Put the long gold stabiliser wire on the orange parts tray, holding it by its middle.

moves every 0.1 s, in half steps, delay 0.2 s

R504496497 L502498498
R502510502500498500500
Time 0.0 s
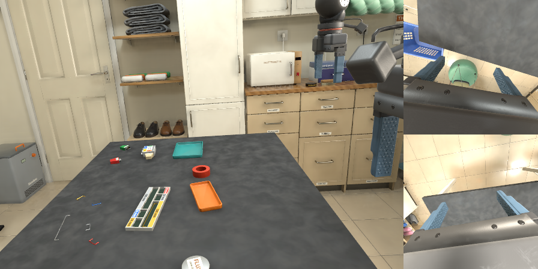C518 R593533466500600500506500400110e710477515 L552542312500600500494500600110e599504196

R499534506500492500500
R490564512500486500500
R480588513500480500492
R463598509500476500500
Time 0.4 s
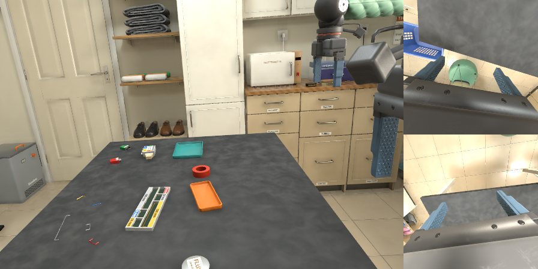C518 R591543468500600500513500401110e709480516 L552542312500600500494500600110e599504196

R450596503500474502483
R449576495500478502500
R458546492502484502500 L504496497
R469524492502488502500
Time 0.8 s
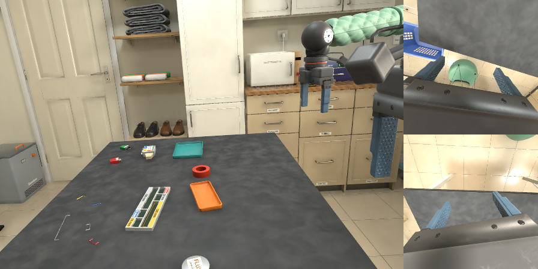C518 R582560469501600499528499404093e698495520 L552542312500600500494500600110e599504196

R475520494500490502500e451642511
R475522496500492500500e446672504
R471524492500490500491e439690495 L502498500
R462528489502488500500
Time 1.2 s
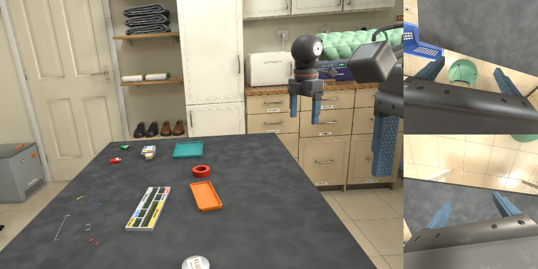C518 R574566468500600500536500407093e690516522 L552542312500600500494500600110e599504196

R454526487502488500500
R449522481500488500500
R440522476500486500492
R425524471502480500500
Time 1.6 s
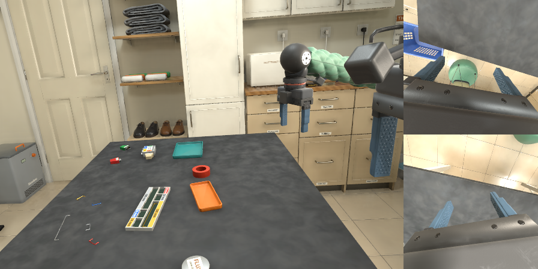C518 R566571466501600499543499410084e676548518 L552542313500600500494500600110e599504196

R406526463502478498491
R397524460501478496500
R395520457501478496491
R397514459501478496500e382526428
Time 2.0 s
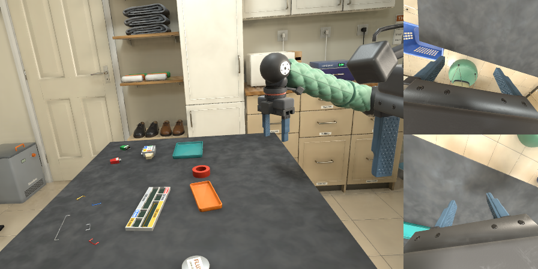C518 R547577459503600500556498417067e655565506 L552542312500600500494500600110e599504196

R397510457501478494492e387504432
R399504456499478496500e391488433
R394504453499478496491e393478431
R397502457499480496500e400454438
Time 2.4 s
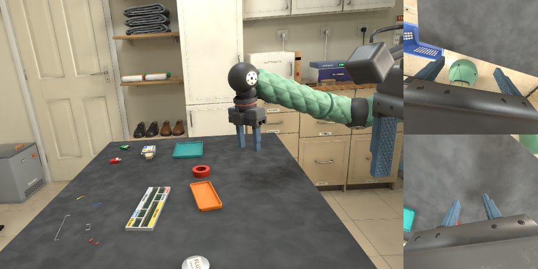C518 R522580449508600500569494428042e632567493 L552542312500600500494500600110e599504196

R394502455499478496492e400432440
R399498456499478496500e408424439
R396498453498478498491e405420429 L504496497
R397496457496478501500e409432418
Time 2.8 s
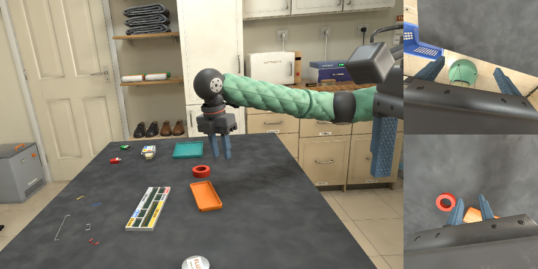C518 R503582441513599501578491439033e613555481 L552542312500600500494500600110e599504196

R395496457496478503496e407450401
R397498457497476505500
R396502453497472507500
R396508453497468510500
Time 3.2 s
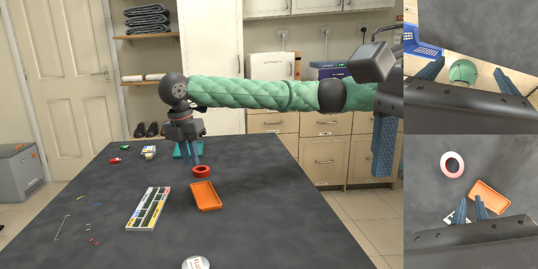C518 R481582432513599500587489452020e596543465 L552542312500600500494500600110e599504196

R405514457498468514500
R422522465498466516500
R444526476498466514500 L504496499
R470524490500474512500
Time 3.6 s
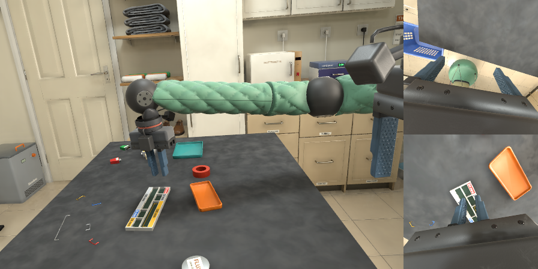C518 R461585423506600500597495474020e583540444 L552542312500600500494500600110e599504196

R490516497499484508500
hold
R502500500
hold
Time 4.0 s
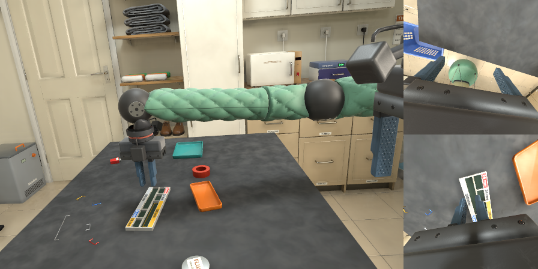C518 R456589421501600500599500488020e582541441 L552542312500600500494500600110e599503196

hold
R499506504
R494514511500498502500
R494522511
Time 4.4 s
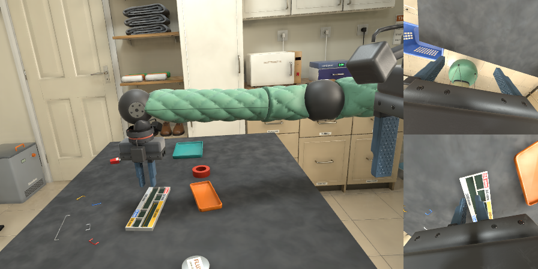C518 R455591422500600500599500487020e582541440 L552542312500600500494500600110e599504196

R496526511
R499524506500500500500
R502518502
R504510497
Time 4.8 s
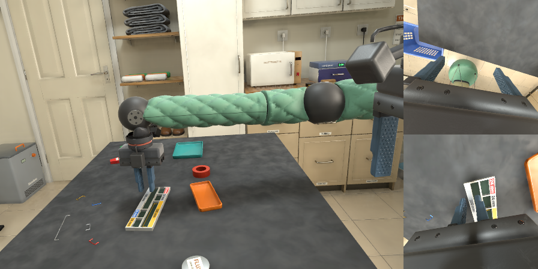C518 R454596424500600500599500488020e581543438 L552542312500600500494500600110e599504196

R504504497
hold
hold
R506496497500500500480
